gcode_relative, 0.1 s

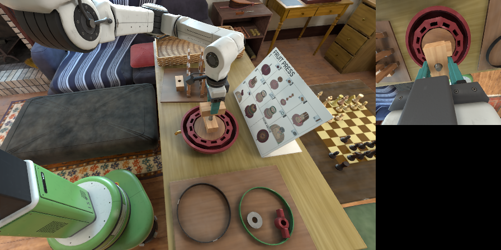R 659 -134 197, 1 -1 -100, -44 -90 0, 46. Base. Camera 330 -452 705, 32 48 -82, 82 -57 -1

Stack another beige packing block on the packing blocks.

G91 G1 X-0.1 Y0.1 Z-11.1 A0.0 B0.0 C0.0 S36.1
